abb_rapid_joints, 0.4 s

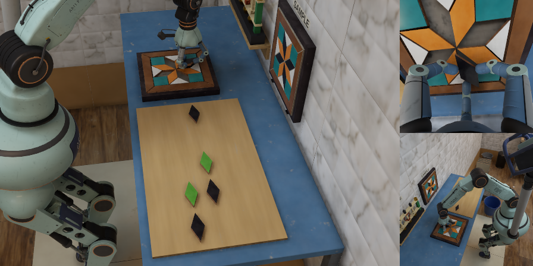R joints -31 39 93 -7 41 -18, 446 278 39, 0 0 -100, 59 81 0, 35, tips 0 -25 132, 24 13 132, -21 12 132. Torso joints 254. Base. Camera 249 -1085 1003, 13 71 -69, 99 -17 1
MoveAbsJ [-30.5,38.8,92.6,-7.1,41.2,-18.0], vmax, fine, tool0;
g_MoveTo 34.9;
Set_thumb [0.0,-24.8,132.3];
Set_index [23.8,13.0,132.4];
Set_middle [-21.0,12.5,132.4];
Set_torso [253.7];
Set_base [0.0,0.0,0.0];

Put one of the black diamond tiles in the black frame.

MoveAbsJ [-30.5,39.0,92.6,-6.6,40.8,-17.9], vmax, fine, tool0;
g_MoveTo 19.6;
Set_thumb [0.0,-23.7,132.0];
Set_index [16.6,10.0,128.7];
Set_middle [-17.2,13.1,130.8];
Set_base [-0.1,0.0,0.0];
